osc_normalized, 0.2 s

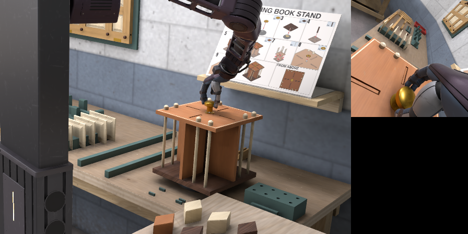R 471 -98 282, 0 0 -100, 10 100 0, 40, tips 12 13 105, 20 66 105, 5 66 105, -8 34 55, -18 33 50. Base. Camera -729 -1256 696, 65 71 -27, 75 -66 6

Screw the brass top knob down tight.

[0.001, 0.003, 0.000, -0.002, 0.001, 0.497, 0.28, 0.000, 0.018, 0.000, 0.000, -0.016, 0.000, 0.000, -0.016, 0.000, 0.000, 0.000, 0.000, 0.000, 0.000, 0.000, 0.000, 0.000, 0.000]
